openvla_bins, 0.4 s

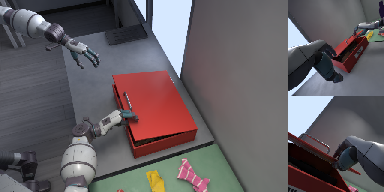R -60 120 1261, 78 14 61, 53 -66 -53, 16, tips 21 40 154, 30 76 155, 6 76 154. L -317 -178 1442, 38 72 58, -87 6 49, 85, tips 21 -5 153, 30 -110 154, 6 -111 154. Base. Camera 1254, 0 -63 -78

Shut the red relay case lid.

125 140 141 130 133 124 27 128 128 128 128 128 128 128 128 128 128 128 128 128 128 128 182 128 128 128 128 128 128 128 128 128 128 128 128
